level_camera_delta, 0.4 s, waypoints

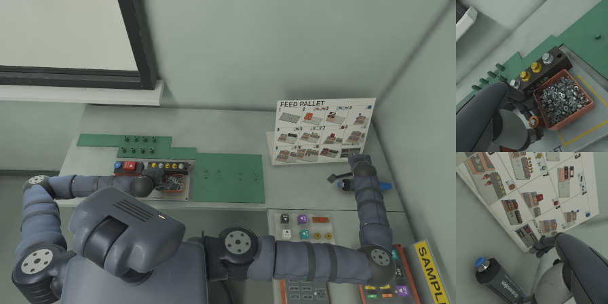R 556 932 524, 48 88 0, 1 0 100, 75, tips 15 3 124, 23 93 125, 6 94 125, -10 40 66, -21 39 59. L -236 1034 503, -1 100 -1, -1 -1 -100, 14, tips 15 -31 125, 25 -60 125, 6 -62 126, -10 -43 56, -22 -42 51. Camera 1062, 4 84 55, 100 -5 0

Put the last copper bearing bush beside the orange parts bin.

R525542500500500500486t500510500i500494500m500494500r500500500l500500499 L492454504500500500515t500507500i500491500m500492500r500502503l501502503
